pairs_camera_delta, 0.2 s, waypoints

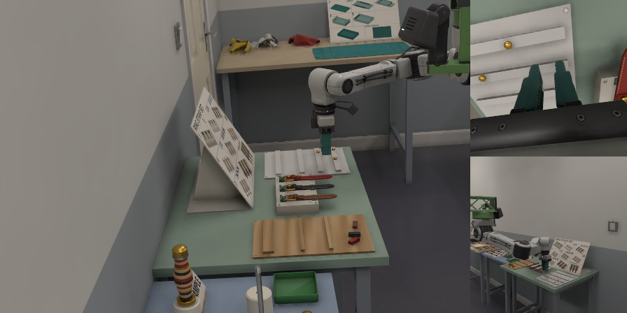R 289 -22 2039, 8 93 36, -4 36 -93, 20. Base. Camera 805, -9 -93 -36

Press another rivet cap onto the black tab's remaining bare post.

position x=+30 y=-8 z=+39 rotation rx=+0.1 ry=+0.1 rz=-0.2 | base forward=+0 left=+0 turn_left=+0.0
